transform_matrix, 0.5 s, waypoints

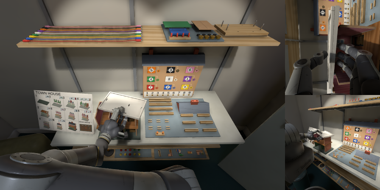R 532 107 252, 81 -57 -13, -10 7 -99, 30, tips 0 -27 175, 30 25 178, 0 26 178, -30 26 178. Base. Camera 18 133 890, 68 -21 -70, -30 -96 0
matrix: -0.571 -0.103 0.815 0.532 -0.821 0.073 -0.566 0.107 -0.001 -0.992 -0.127 0.252; gripper: 0.030; thumb: 0.000 -0.027 0.175; index: 0.030 0.025 0.178; middle: 0.000 0.026 0.178; ring: -0.030 0.026 0.178
base: 0.000 0.000 0.000

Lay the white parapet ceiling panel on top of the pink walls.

matrix: -0.597 -0.124 0.792 0.499 -0.802 0.066 -0.594 0.125 0.021 -0.990 -0.139 0.258; gripper: 0.041; thumb: 0.000 -0.037 0.175; index: 0.030 0.035 0.178; middle: 0.000 0.035 0.178; ring: -0.030 0.035 0.178
